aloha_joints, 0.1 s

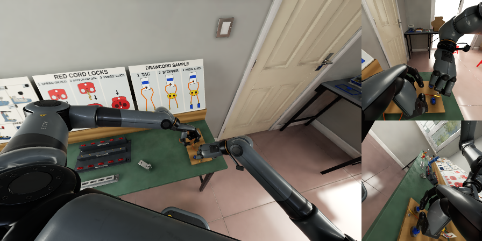R joints 14 39 -39 117 73 -62 -68, 426 -20 848, 21 24 -95, -32 93 17, 0, tips 17 36 107, 25 56 108, 6 44 72, -13 40 64. L joints 53 66 -76 117 95 -31 15, 455 46 900, -41 -36 -84, -71 70 5, 5, tips 17 -31 108, 25 -62 109, 6 -44 74, -13 -40 67. Torso joints 703. Base. Head 15 49. Camera 125 20 1456, 64 17 -75, 26 -97 0
[0.921, 1.152, -1.320, 2.047, 1.650, -0.536, 0.268, 0.06, 0.017, -0.031, 0.108, 0.025, -0.062, 0.109, 0.006, -0.044, 0.074, -0.013, -0.040, 0.067, 0.245, 0.678, -0.684, 2.039, 1.277, -1.084, -1.182, 0.00, 0.017, 0.036, 0.107, 0.025, 0.056, 0.108, 0.006, 0.044, 0.072, -0.013, 0.040, 0.064, 0.703, 0.000, 0.000, 0.000, 0.260, 0.850]

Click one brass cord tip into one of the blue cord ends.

[0.921, 1.153, -1.319, 2.047, 1.651, -0.536, 0.267, 0.06, 0.017, -0.031, 0.108, 0.025, -0.061, 0.109, 0.006, -0.044, 0.074, -0.013, -0.040, 0.066, 0.358, 0.640, -0.738, 1.945, 1.358, -1.210, -1.202, 0.02, 0.017, 0.033, 0.108, 0.025, 0.060, 0.109, 0.006, 0.044, 0.075, -0.013, 0.040, 0.067, 0.703, 0.000, 0.000, 0.000, 0.259, 0.850]
